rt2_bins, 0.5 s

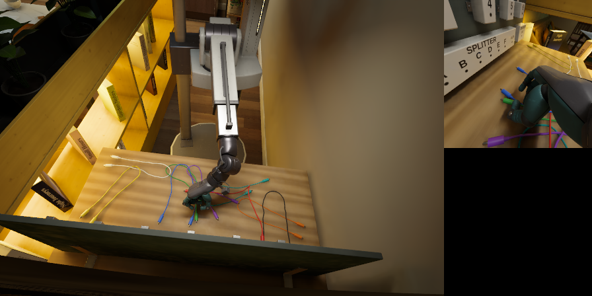R 702 -139 44, 47 -5 -88, -11 -99 0, 8, tips 17 29 104, 18 67 105, 7 36 87, -8 31 78, -18 32 70. Base. Camera 1011 -160 899, -57 15 -81, 12 99 9

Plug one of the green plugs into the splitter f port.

0 140 131 106 127 128 155 233 128 128 128 128 128 128 128 128 128 128 128 128 128 128 128 128 128 128
